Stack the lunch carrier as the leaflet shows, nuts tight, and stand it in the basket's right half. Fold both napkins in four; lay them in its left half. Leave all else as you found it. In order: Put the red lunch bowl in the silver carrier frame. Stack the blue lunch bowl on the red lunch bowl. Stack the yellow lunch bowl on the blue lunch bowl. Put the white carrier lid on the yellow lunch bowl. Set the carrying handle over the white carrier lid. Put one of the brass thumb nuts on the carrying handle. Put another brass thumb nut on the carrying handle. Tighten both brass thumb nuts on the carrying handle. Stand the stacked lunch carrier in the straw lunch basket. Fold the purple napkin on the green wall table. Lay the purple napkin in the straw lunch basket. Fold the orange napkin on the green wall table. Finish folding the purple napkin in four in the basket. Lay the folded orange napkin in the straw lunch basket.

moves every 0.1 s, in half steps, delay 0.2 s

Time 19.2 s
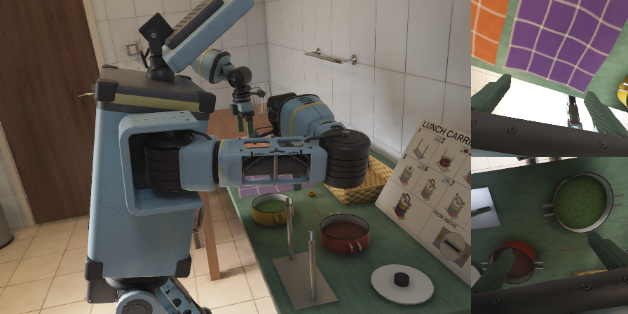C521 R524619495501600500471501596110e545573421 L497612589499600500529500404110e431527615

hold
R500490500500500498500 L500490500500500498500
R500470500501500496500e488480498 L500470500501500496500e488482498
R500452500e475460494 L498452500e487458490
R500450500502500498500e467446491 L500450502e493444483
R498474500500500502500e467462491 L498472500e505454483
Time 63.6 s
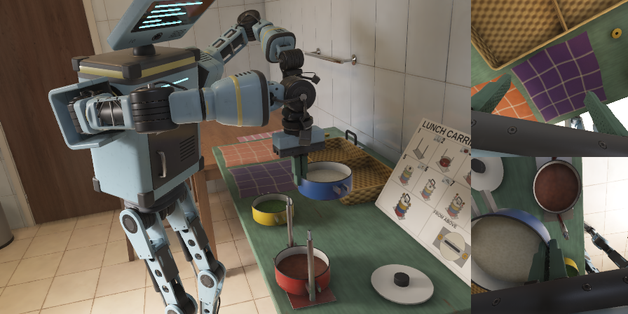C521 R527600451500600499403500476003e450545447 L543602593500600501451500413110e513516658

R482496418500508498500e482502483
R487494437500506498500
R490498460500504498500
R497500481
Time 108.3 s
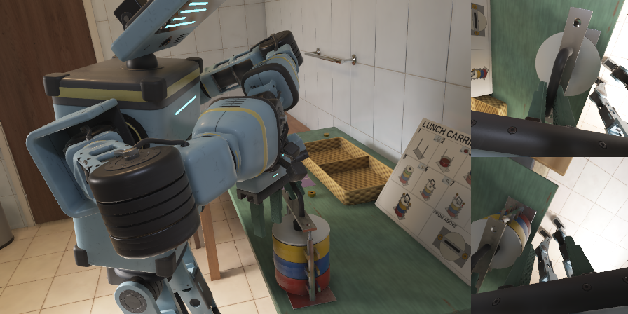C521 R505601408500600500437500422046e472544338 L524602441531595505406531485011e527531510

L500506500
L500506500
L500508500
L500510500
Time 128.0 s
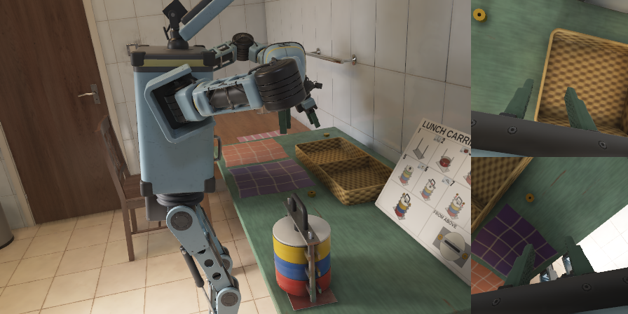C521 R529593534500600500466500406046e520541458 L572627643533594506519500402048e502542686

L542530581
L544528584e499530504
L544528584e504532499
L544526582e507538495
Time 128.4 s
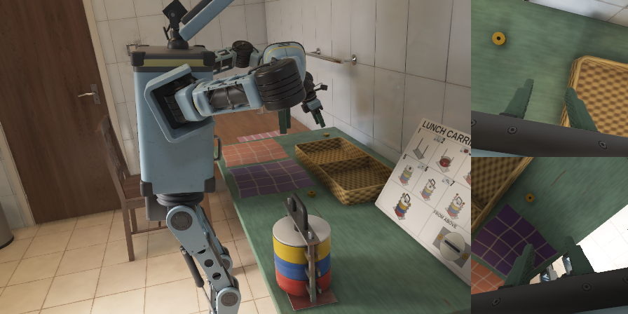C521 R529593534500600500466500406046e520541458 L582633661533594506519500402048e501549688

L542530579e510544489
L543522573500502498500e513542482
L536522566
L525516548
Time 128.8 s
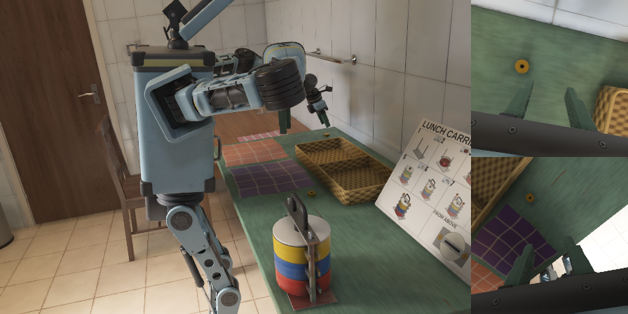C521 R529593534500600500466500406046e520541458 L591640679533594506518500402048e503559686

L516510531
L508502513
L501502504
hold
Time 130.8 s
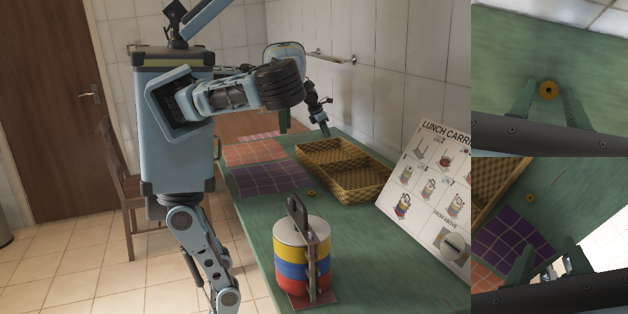C521 R529593534500600500466500406046e520541458 L593656690533594507518500402027e504572681

hold
hold
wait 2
R508520501 L500482502
R516544504 L500462502
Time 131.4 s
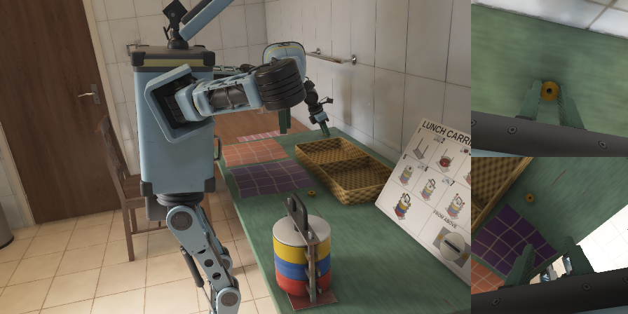C521 R529593534500600500466500406046e520541458 L593656690533594506518500402025e505572681

R523568508 L496446501e492456523
R529584509 L486444498e485448530
R531590507 L464450495e468444548
R531588509 L439462491e452446561
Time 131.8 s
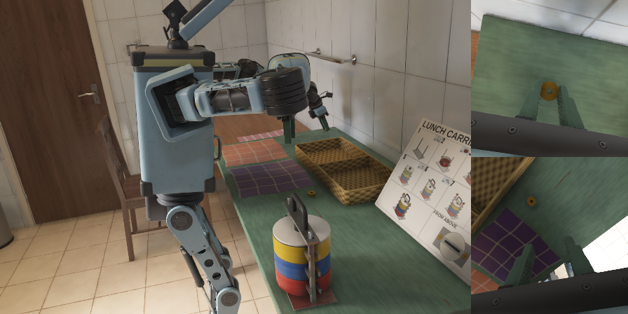C521 R534607536500600500466500406046e523547460 L592646690534594507518501402025e502563686

R533590509 L421466488e442448564
R535594509500500498503 L415464485498498502500e439450557
R533594509 L413464485e435464555
R531590509 L413464485e429484554
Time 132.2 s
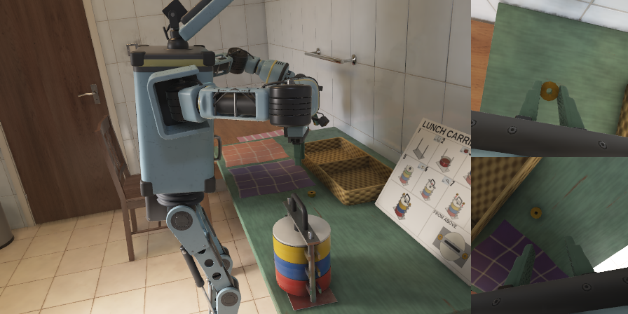C521 R541627538500600500467500406049e526556464 L576637687534594507518500402025e490552699

R525570506 L419464486
R517546505 L427464487
R510524502 L441474489
R504510501 L460482494
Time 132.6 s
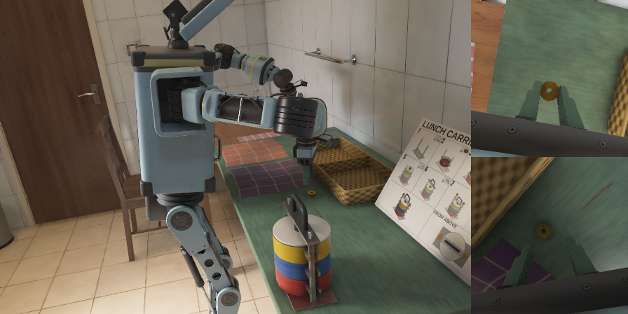C521 R546643540500600500467500406049e529564468 L559629684534594507519500402025e475548709

L480490497
hold
hold
R501518504500502500500 L500500500
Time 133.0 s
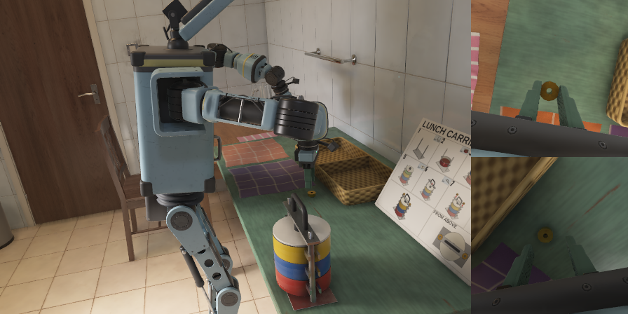C521 R546644540500600500467500406049e529565468 L553626683533594507519500402025e470547712

R503536509
R505542509
R503538507
R502536502
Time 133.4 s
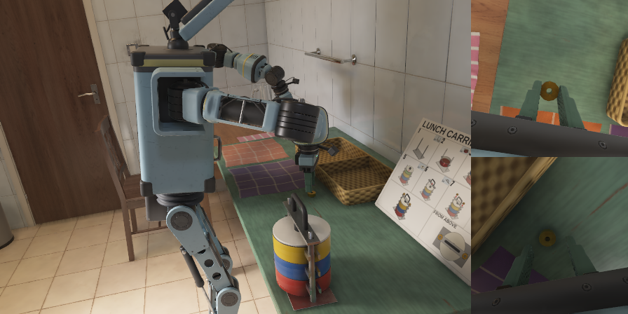C521 R547650541500600500466500406049e530568471 L553626683533594507519500402025e470548712

R500530500e503508509
R500516500
R500504500
R500502500
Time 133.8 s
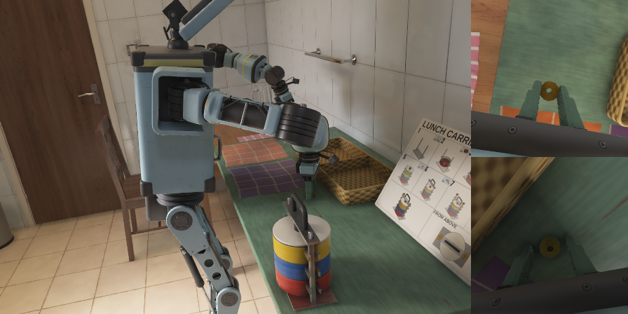C521 R547656542500600500466500406049e531570472 L553626683534594507519500402025e470547712

hold
R500502500500500500460
R500502500500500500460
R500502498498500500460
hold
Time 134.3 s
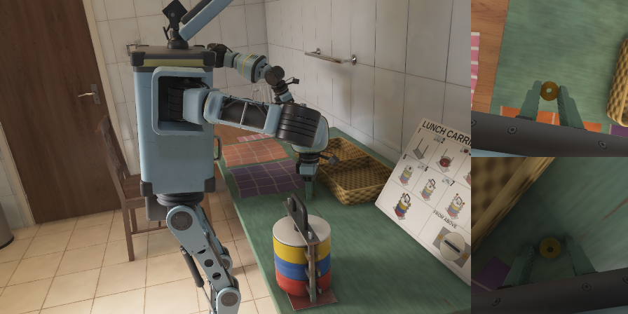C521 R547656542500600501466501406033e531570472 L553626683533594507519500402025e470547712

hold
hold
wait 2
R500484500
R500466500
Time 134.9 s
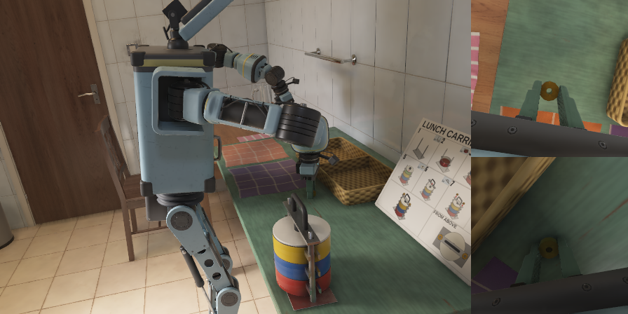C521 R547656542500600500466500406025e531570472 L553626683533594507519500402025e470547712

R502448500502498500500
R502438500502494502500
R515428508500486502500
R532420517500478500500
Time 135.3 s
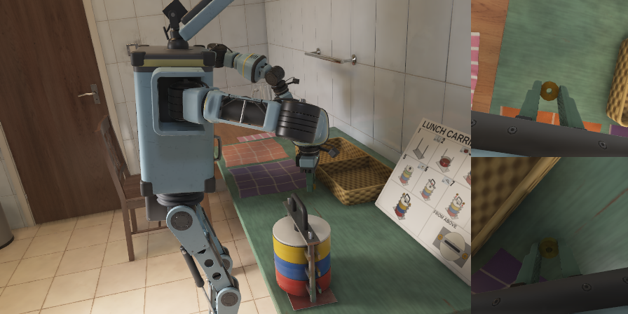C521 R548646542500600500468500405025e530566470 L553626683533594507519500402025e470547712

R537418520500476500500
R537420520500476500500e511456518
R536424518500478500500
R532432517500480500500
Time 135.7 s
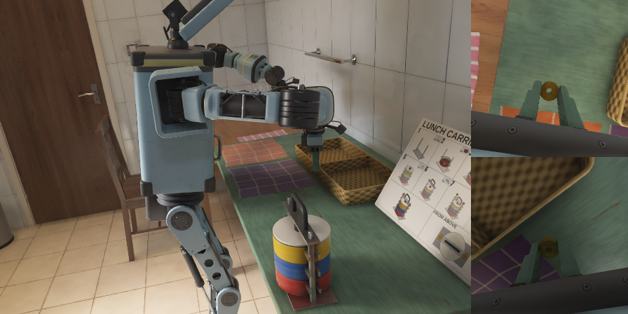C521 R555629545500600500485500401025e532557473 L553626683533594507519500402025e470547712

R523450512500486500500
R515466508500490500500
R508484503
R504494501
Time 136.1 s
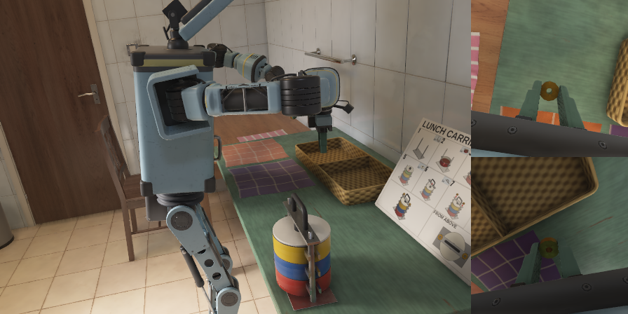C521 R560617548500600500496500400025e534552476 L553626683533594507519500402025e470547712

hold
R500500500
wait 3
R498502500
hold
hold
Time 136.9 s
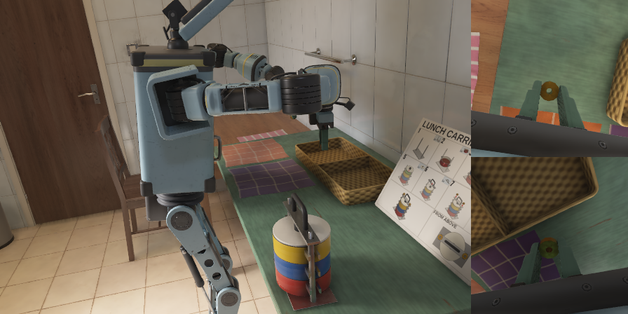C521 R561616548500600500497500400025e534552476 L553626683533594507519500402025e470547712

hold
B500499500
B500497499
B500494497
B499491495
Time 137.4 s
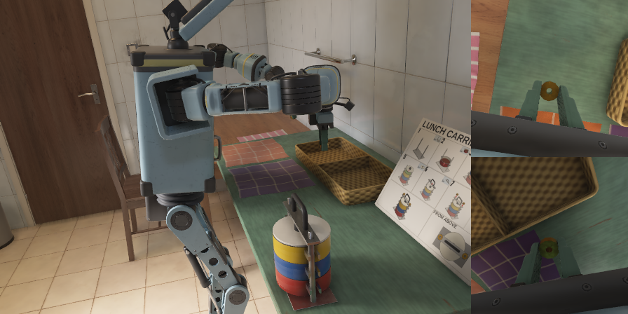C521 R561617548500600500497500400025e534552476 L553626683533594506518500402025e471547711

B499487493
R500500498 B499484492
B499481491
B498479489
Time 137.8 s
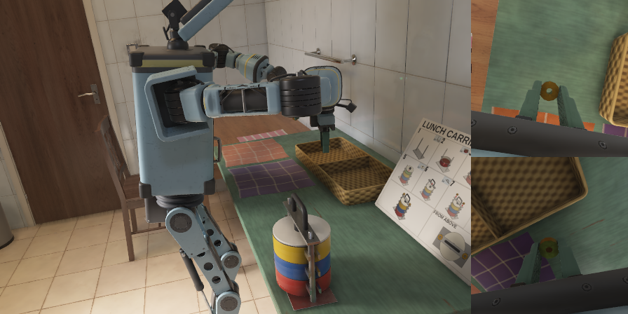C521 R561617540500600500495500400025e532552469 L556626675534594506517500401025e474547705

B498476488
B498473487
B498471485
B498469484
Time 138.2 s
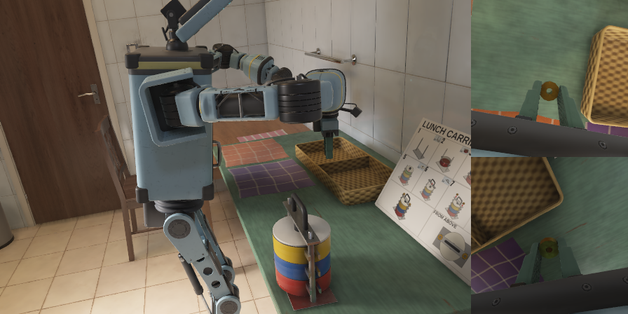C521 R561617526500600500491500400025e530552455 L561626661534594505513500401025e480547694

B497467483
B497466483
B497465482
B497463482
